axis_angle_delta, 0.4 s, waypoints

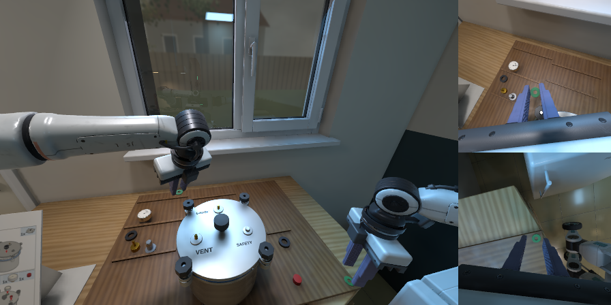R 381 -365 49, 0 0 -100, -96 26 0, 38. L 566 120 216, 44 31 -84, 57 -82 0, 22. Base. Camera 162 -7 514, 91 -7 -41, -8 -100 0

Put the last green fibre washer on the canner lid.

right position: 0.0 0.0 0.0
left position: -6.4 -12.7 2.8; rotation: -0.02 0.03 -1.00 19.4; gripper: 0.0
base: 0.0 0.0 0.0
